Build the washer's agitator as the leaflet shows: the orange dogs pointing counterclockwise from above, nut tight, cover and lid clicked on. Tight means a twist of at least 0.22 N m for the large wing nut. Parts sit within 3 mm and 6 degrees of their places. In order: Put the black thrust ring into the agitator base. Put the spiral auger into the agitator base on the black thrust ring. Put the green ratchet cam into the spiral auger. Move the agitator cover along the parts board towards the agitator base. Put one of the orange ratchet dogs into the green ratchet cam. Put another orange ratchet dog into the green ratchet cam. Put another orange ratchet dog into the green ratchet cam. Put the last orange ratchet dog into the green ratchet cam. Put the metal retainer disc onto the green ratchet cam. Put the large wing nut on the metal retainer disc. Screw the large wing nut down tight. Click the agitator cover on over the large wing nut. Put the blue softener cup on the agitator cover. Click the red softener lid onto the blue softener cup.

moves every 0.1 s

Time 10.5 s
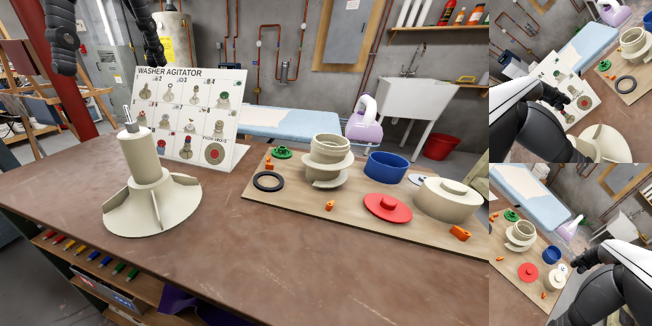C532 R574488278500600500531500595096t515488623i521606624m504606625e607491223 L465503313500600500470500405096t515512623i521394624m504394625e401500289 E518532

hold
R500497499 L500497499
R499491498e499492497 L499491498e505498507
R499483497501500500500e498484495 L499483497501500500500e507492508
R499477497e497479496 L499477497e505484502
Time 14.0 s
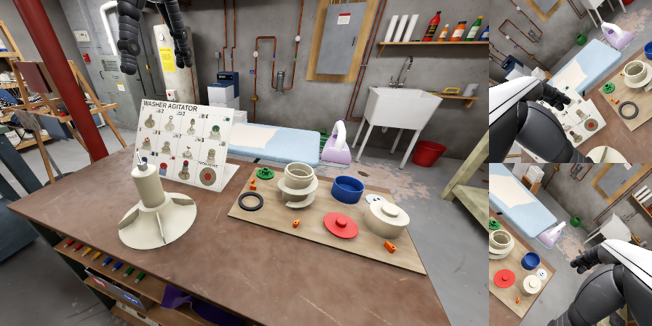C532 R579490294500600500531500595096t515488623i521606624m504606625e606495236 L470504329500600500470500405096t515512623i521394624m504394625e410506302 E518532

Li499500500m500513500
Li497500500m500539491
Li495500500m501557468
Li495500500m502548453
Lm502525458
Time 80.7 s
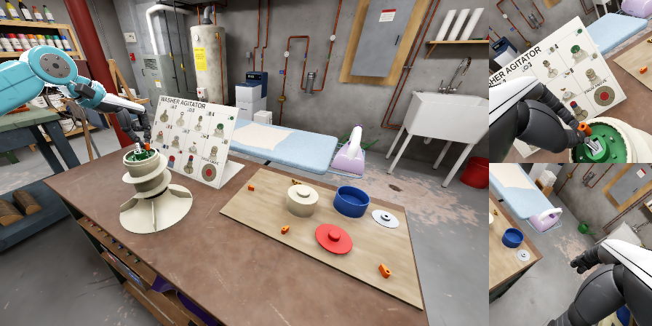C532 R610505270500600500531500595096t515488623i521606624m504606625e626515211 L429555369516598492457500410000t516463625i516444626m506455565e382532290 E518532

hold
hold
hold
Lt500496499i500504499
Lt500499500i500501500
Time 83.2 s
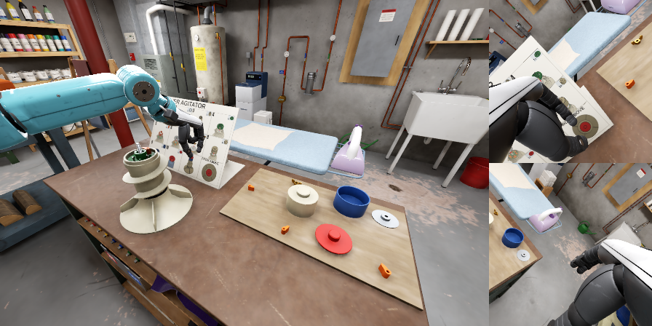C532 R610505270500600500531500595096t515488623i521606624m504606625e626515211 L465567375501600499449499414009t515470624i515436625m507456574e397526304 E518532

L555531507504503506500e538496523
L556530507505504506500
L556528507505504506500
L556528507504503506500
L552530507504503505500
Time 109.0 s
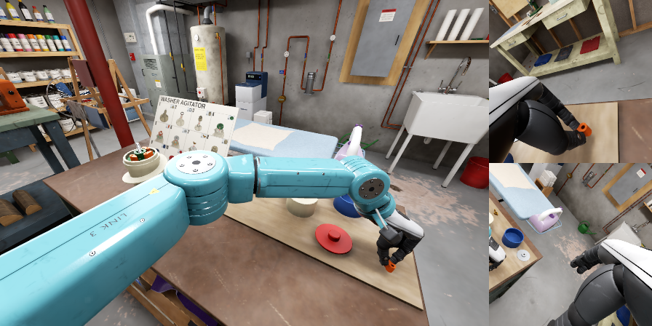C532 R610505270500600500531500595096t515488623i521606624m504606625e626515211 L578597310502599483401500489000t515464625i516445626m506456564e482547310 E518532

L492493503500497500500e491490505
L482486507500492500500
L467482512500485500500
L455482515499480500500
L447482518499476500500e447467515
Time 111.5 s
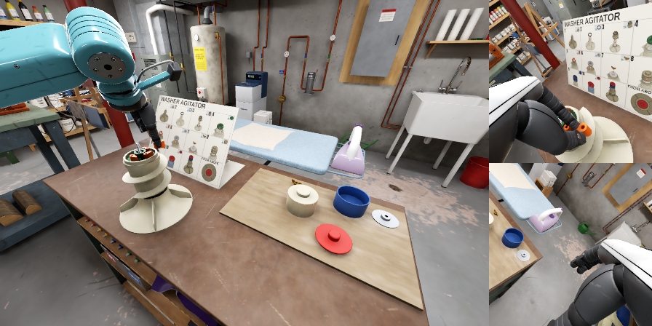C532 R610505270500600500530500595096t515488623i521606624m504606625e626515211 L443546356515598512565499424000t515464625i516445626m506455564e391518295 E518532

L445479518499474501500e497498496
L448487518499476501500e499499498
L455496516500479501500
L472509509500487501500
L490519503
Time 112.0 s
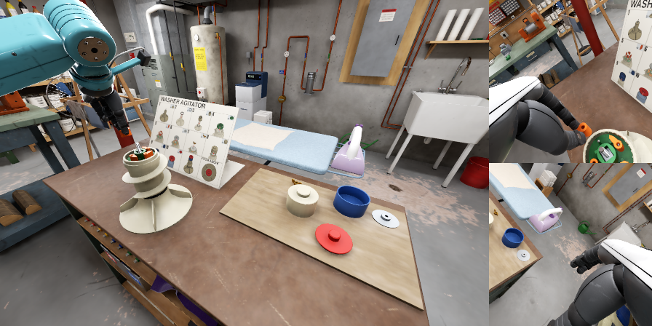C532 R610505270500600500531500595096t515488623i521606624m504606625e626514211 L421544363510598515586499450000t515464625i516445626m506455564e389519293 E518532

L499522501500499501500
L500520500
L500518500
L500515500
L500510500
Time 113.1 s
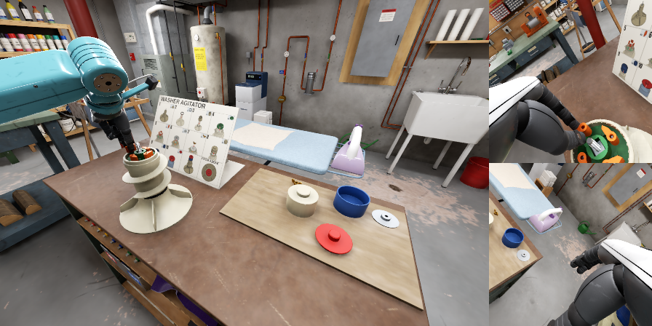C532 R610505270500600500531500595096t515488623i521606624m504606625e626514211 L421555363508598515589500454000t515464625i516445626m506455564e388523294 E518532

L501504500
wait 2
L500500500
hold
Lt500495498i501506498
Lt500498499i500502499
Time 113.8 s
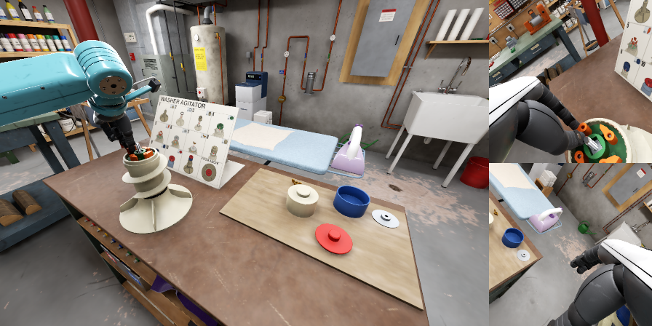C532 R610505270500600500531500595096t515488623i521606624m504606625e626514211 L422556363507599515589500455000t515464625i516445626m506455564e389523295 E518532

Lt500501500i500499500
Lt500501500i500498500
Lt500502500i500498500
Lt500502500i499498500
Lt500504500i499496500
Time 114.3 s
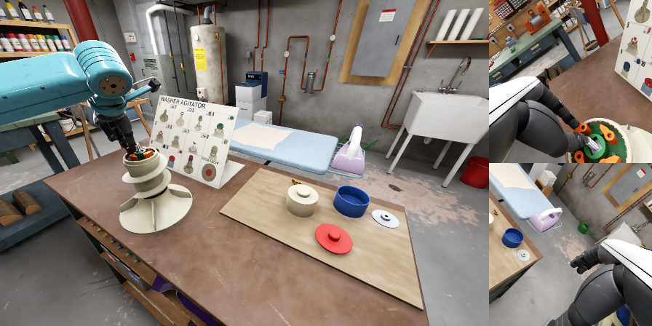C532 R610505270500600500531500595096t515488623i521606624m504606625e626514211 L421556363507599515589500455002t515467624i516443626m506455564e389523295 E518532

Lt500503500i499495500m500500502
Lt501500500m500502504
Li500498500m500502505
L500499500t500498500m500502505
L500491500t500499500m500501504
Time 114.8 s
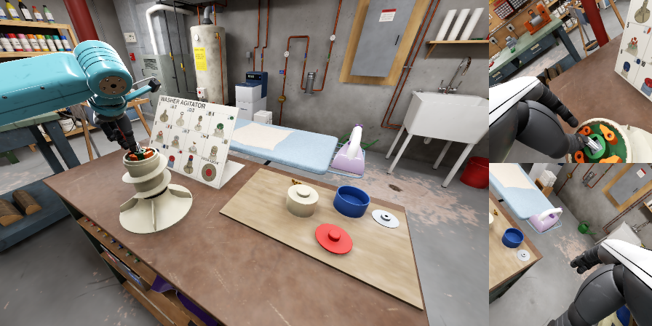C532 R610505270500600500531500595096t515488623i521606624m504606625e626514211 L421555363507599515589500455005t515468625i516439626m506458569e389523295 E518532

L500483500m500500502e503491499
L500480500m500500502e503489498
L500481500m500499502
L500488500
Lm500499502
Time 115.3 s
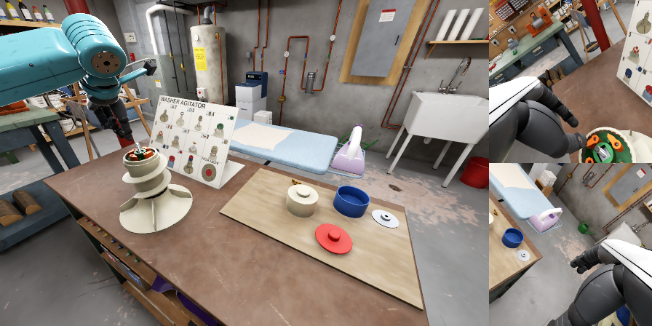C532 R610505270500600500531500595096t515488623i521606624m504606625e626514211 L421547363508599515589500455004t515467625i516438626m506458572e390519295 E518532

hold
hold
L499502511494500503500
L499505521488499506500
L501511519489499506500
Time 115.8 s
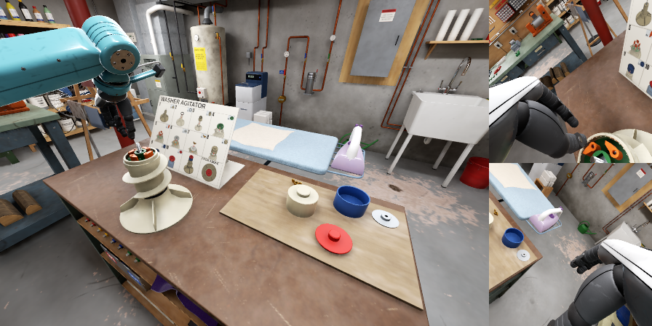C532 R610505270500600500531500595096t515488623i521606624m504606625e626514211 L421548368502600504590500456005t515467625i516438626m506457574e396517299 E518532

L501517511493499504500
L499519504
L499517501
L500511500
hold
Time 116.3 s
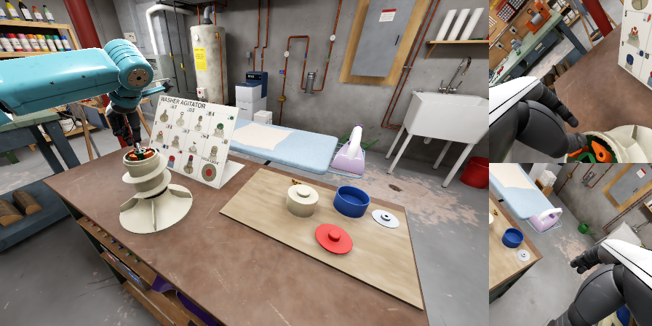C532 R610505270500600500531500595096t515488623i521606624m504606625e626514211 L421556370500600500590500457005t515467624i516438626m506457574e398519302 E518532

hold
hold
L500502501
L500504501
L500506500
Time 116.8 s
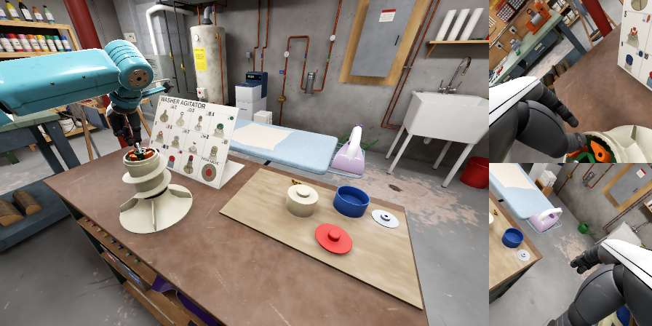C532 R610505270500600500531500595096t515488623i521606624m504606625e626514211 L421556370500600501590500456004t515467624i516438626m506457574e398519302 E518532

L500507500i500501499
L500507501
L500507502
Lt501503500
L500507501t502503501
Lt502504501
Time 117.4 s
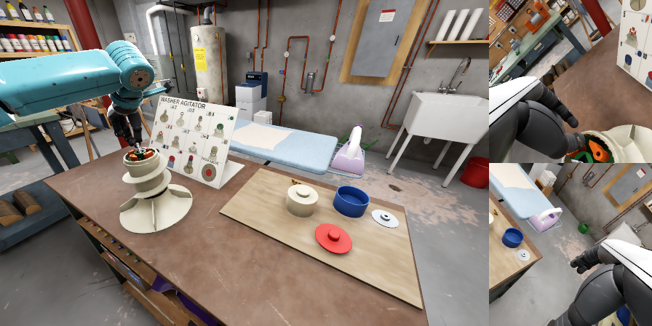C532 R610505270500600500531500595096t515488623i521606624m504606625e626514211 L422556370500600501590500456002t514465623i516440625m506457574e399519303 E518532

hold
Lt503505502
hold
Lt503506502
L500507501
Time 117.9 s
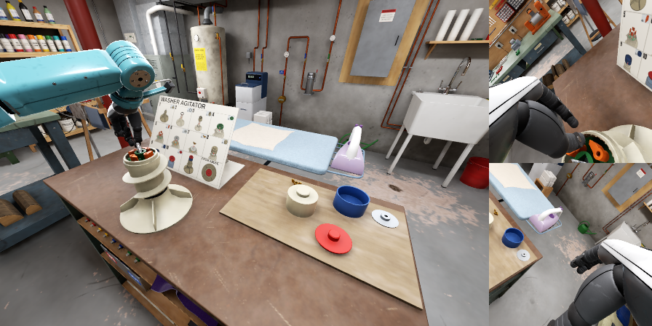C532 R610505270500600500531500595096t515488623i521606624m504606625e626514211 L422556370500600501590500456002t514465624i516440625m506457574e399519303 E518532

hold
Lt504507502
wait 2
L500507502t505508502
L501507502
Lt505508502
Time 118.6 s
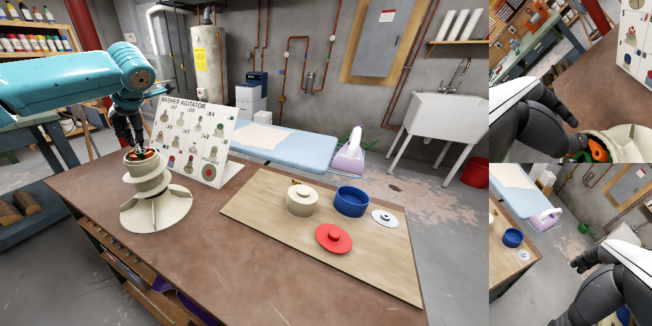C532 R610505270500600500531500595096t515488623i521606624m504606625e626514211 L422558370500600500590500456008t518471625i516440625m506457574e399519303 E518532

L500504501500500500500t501503501
Lt498497499
L500499500t497495499
hold
hold
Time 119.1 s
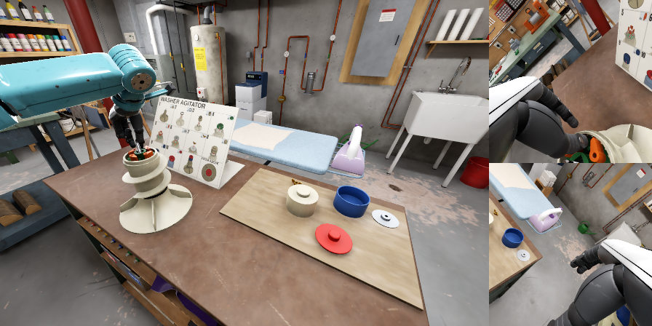C532 R610505270500600500531500595096t515488623i521606624m504606625e626514211 L422558370500600500590500456005t516468625i516440625m506457574e399520303 E518532

L500500499
L499498499
L499490499
L499482500e503489497
L500478500
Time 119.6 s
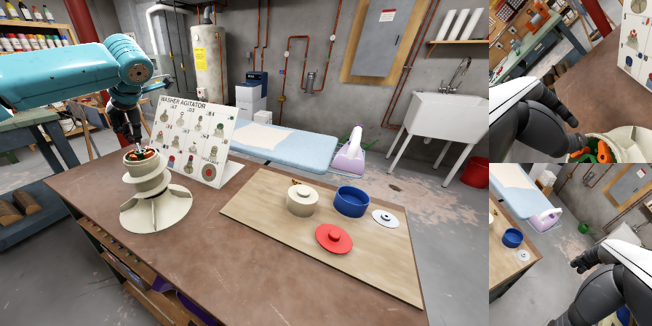C532 R610505270500600500531500595096t515488623i521606624m504606625e626514211 L421553370500600500590500456005t516468625i516440625m506457574e399518302 E518532

L500479500
L500487500
hold
hold
hold
L508500508
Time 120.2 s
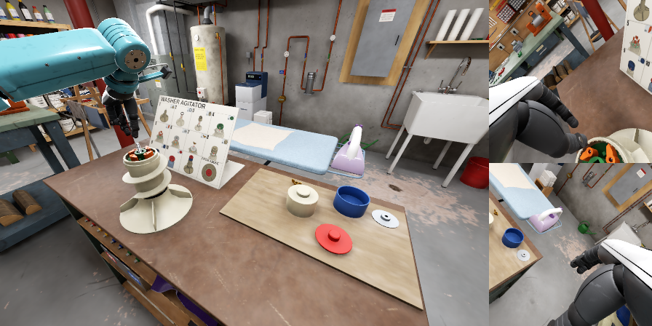C532 R610505270500600500531500595096t515488623i521606624m504606625e626514211 L422548370500600500590500456005t516468625i516440625m506457574e401515302 E518532

L516501514
L515508513
L509514508
L503518504
L501517501
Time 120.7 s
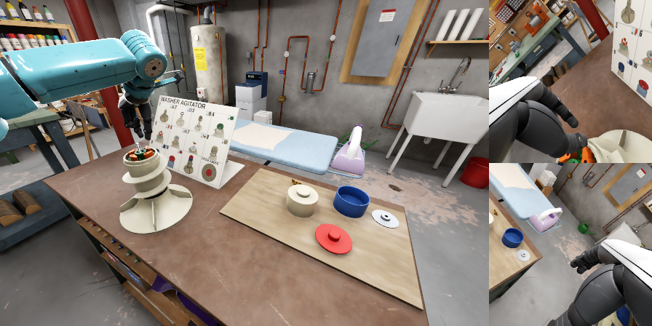C532 R610505270500600500531500595096t515488623i521606624m504606625e626514211 L427552375500600500590500456005t516468625i516440625m506457574e406517306 E518532

L501511500
L500504500
hold
hold
L500502500500501501500
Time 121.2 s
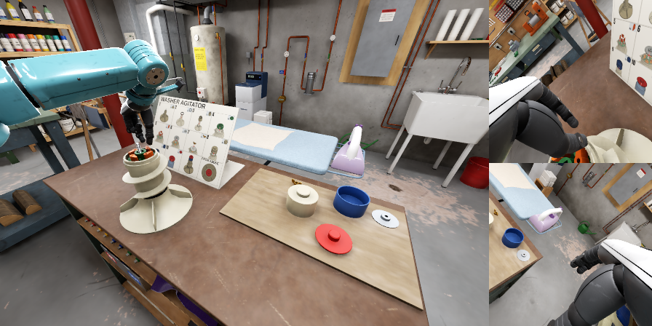C532 R610505270500600500531500595096t515488623i521606624m504606625e626514211 L427556375500600500590500456005t516468625i516440625m506457574e406518306 E518532

L500504500
L499505500
L499504500
L500503499
L500501498
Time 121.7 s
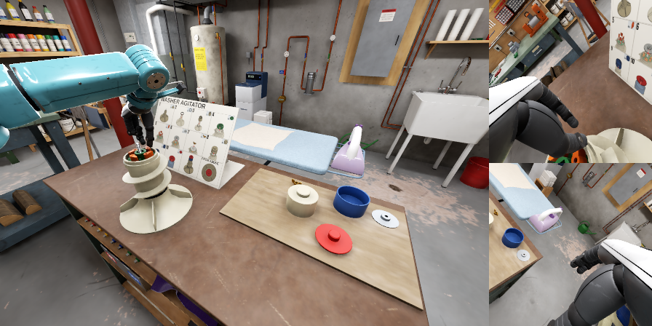C532 R610505270500600500531500595096t515488623i521606624m504606625e626514211 L427558375499600500590501456004t516467625i516440625m506457574e405519306 E518532

L500501498
L500501498t499500500
L500501497
L500501497
L499501498
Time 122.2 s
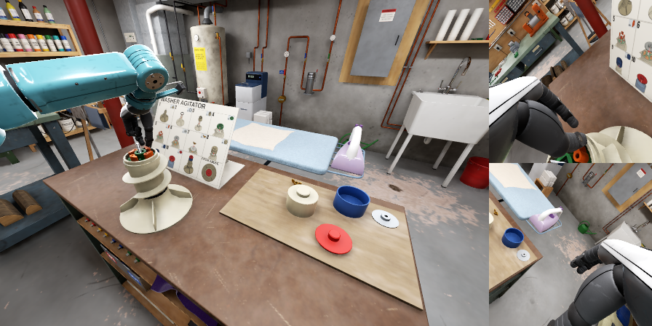C532 R610505270500600500531500595096t515488623i521606624m504606625e626514211 L427558374500600500590501456003t516466624i516440625m506457574e404519306 E518532

L499501498
Lt498501500
Lt498502500
hold
L500501500
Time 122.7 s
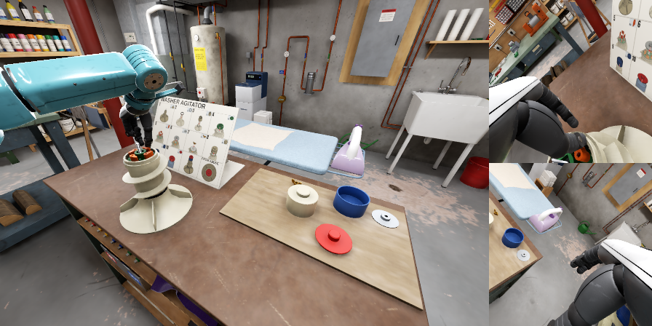C532 R610505270500600500531500595096t515488623i521606624m504606625e626514211 L427558373500600500590500456003t515467624i516440625m506457574e404519306 E518532

hold
hold
Lt499502500
hold
L500501501
L500495501
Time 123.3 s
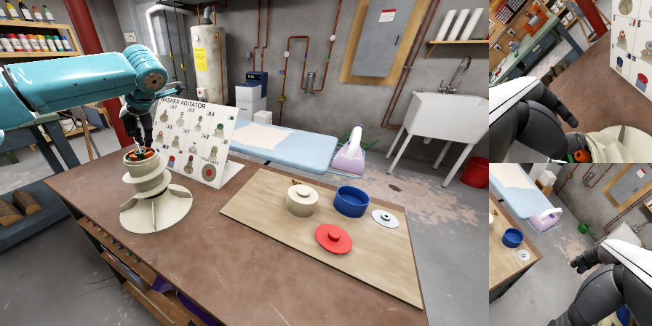C532 R610505270500600500531500595096t515488623i521606624m504606625e626514211 L427558373500600500590500456004t514468624i516440625m506457574e404519306 E518532

L500486501
L500479501t501500500e506489499
L501477500t501499500e506488498
L501482500e505490498
L500492500e502496499
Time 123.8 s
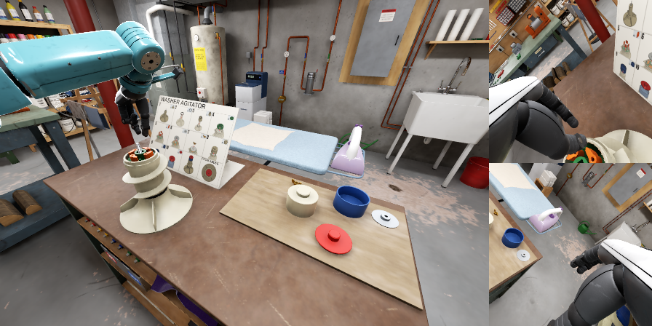C532 R610505270500600500531500595096t515488623i521606624m504606625e626514211 L427548374500600500590500456004t515468624i516440625m506457574e406514305 E518532

hold
hold
hold
L492499493
L485500488500499500500
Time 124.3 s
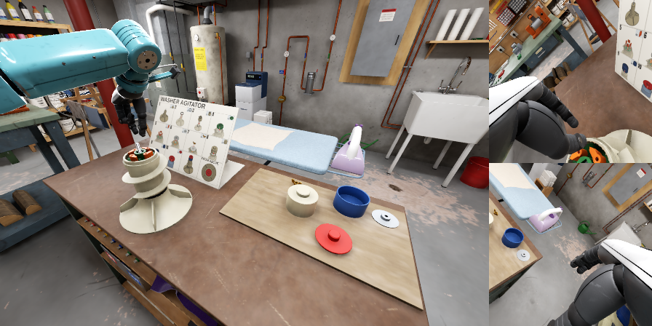C532 R610505270500600500531500595096t515488623i521606624m504606625e626514211 L424548372499600500590501456004t515467624i516440625m506457574e405514304 E518532

L485507489500499499500
L491514494
L497518498
L499517499
L500511500
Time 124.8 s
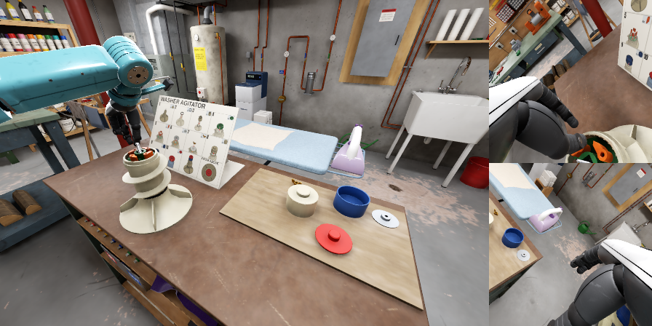C532 R610505270500600500531500595096t515488623i521606624m504606625e626514211 L421555369500600500590500456004t515467624i516440625m506457574e399518302 E518532

L500504500
hold
L500500500
hold
L500502500
L500504500
L500505500
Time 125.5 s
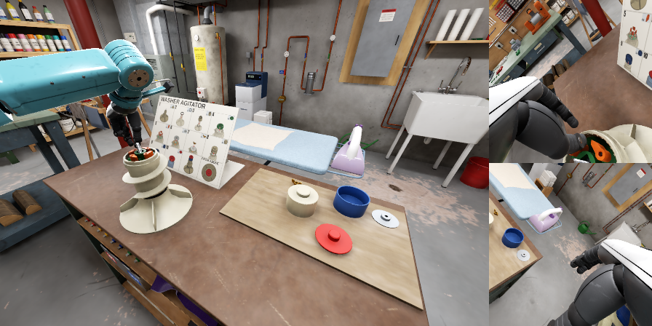C532 R610505270500600500531500595096t515488623i521606624m504606625e626514211 L421556369500600500590500456004t515467624i516440625m506457574e398519302 E518532

L500507501
hold
L500507502t501501501
hold
L500506501t502502502
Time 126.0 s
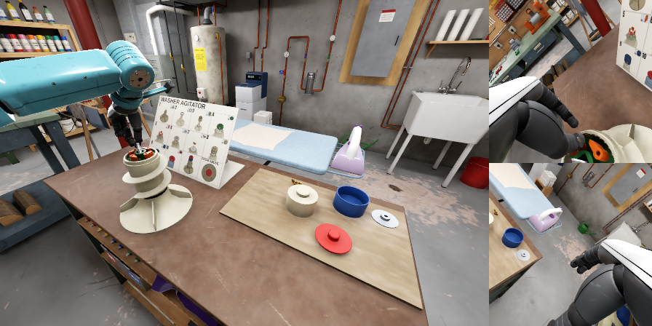C532 R610505270500600500531500595096t515488623i521606624m504606625e626514211 L422556370501600500590500456002t514465624i516440625m506457574e399519303 E518532

hold
Lt503504502
hold
L500507501t503505501
hold
Lt504506501
hold
Lt505507501
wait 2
L501506502t505507502
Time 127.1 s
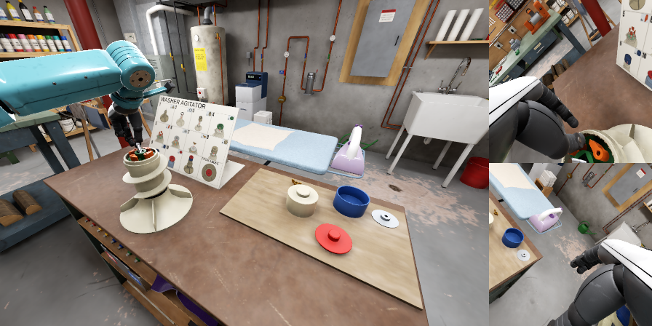C532 R610505270500600500531500595096t515488623i521606624m504606625e626514211 L422556370500600500590500456003t514466623i516440625m506457574e399519303 E518532

Lt505507502
hold
Lt499498500
Lt497496499
hold
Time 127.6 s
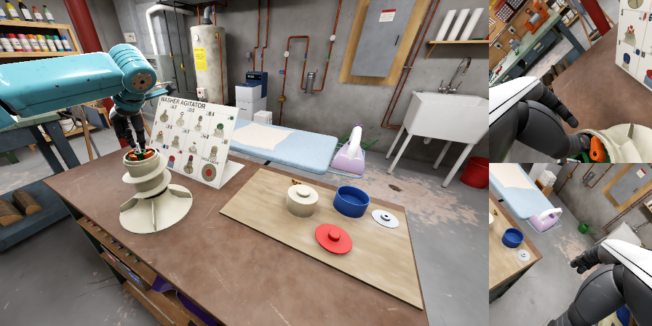C532 R610505270500600500531500595096t515488623i521606624m504606625e626514211 L422558370500600500590500456007t517470625i516440625m506457574e399520303 E518532

Lt498497499
hold
L499499499
L499491499
L499481500
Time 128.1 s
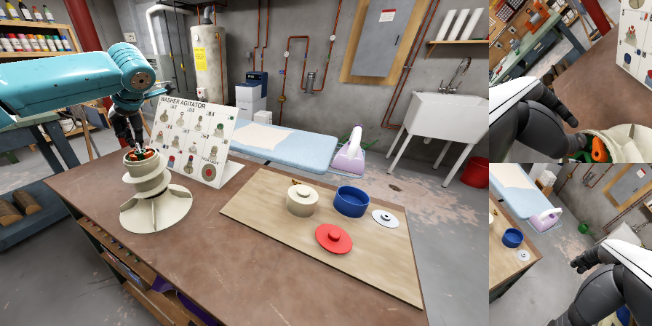C532 R610505270500600500531500595096t515488623i521606624m504606625e626514211 L422557370500600500590500456004t515467624i516440625m506457574e399519302 E518532

L500477500e506488499
L500479500
L500488500
L501496500
hold
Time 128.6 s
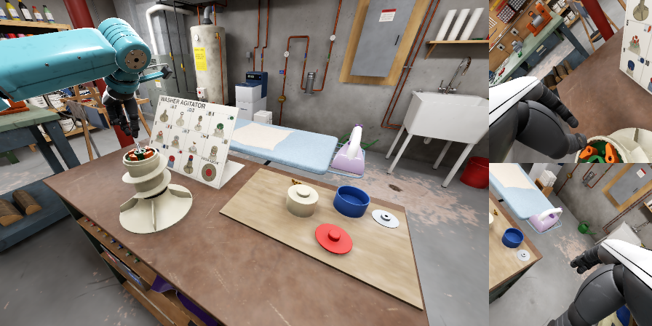C532 R610505270500600500531500595096t515488623i521606624m504606625e626514211 L422548370500600500590500456004t515467624i516440625m506457574e401515302 E518532

L500500500
L501500501
L507500508
L514501514
L514508513
L509515509
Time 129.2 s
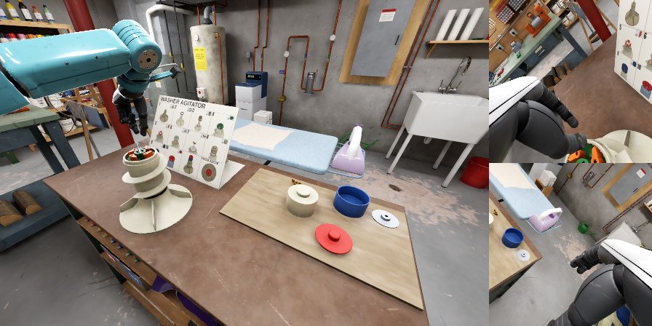C532 R610505270500600500531500595096t515488623i521606624m504606625e626514211 L426548374500600500590500456004t515467624i516440625m506457574e406515305 E518532

L503518504
L501517501
L500511500
hold
hold
hold
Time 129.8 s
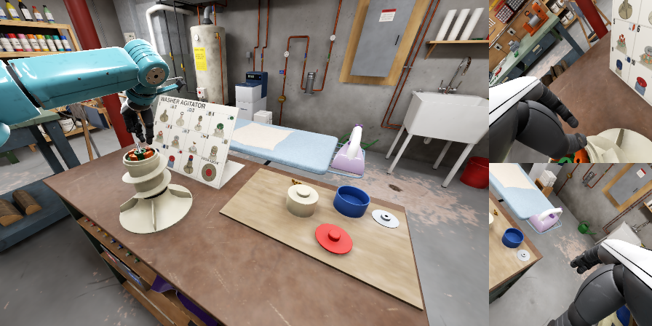C532 R610505270500600500531500595096t515488623i521606624m504606625e626514211 L427556375500600500590500456004t515467624i516440625m506457574e406518306 E518532

L500502500
L500504499
L499505499
L499505500
L500503499
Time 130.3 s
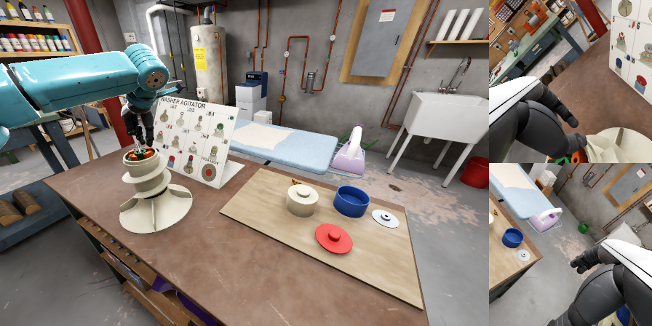C532 R610505270500600500531500595096t515488623i521606624m504606625e626514211 L427558375500600500590500456004t515467624i516440625m506457574e405519306 E518532

hold
L500500498
L500500497
L500500497
L500501498
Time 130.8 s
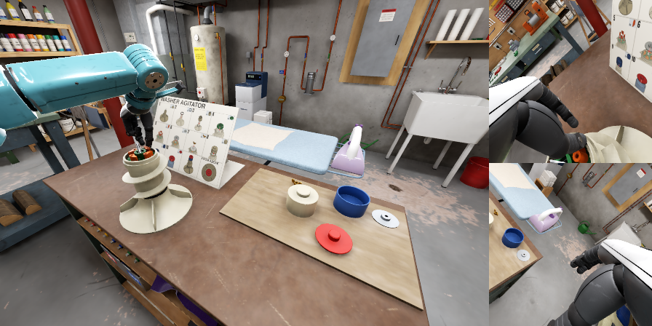C532 R610505270500600500531500595096t515488623i521606624m504606625e626514211 L427558374500600500590500456004t515467624i516440625m506457574e404519306 E518532

L500501498
L499501498t499501501
hold
hold
L500501499
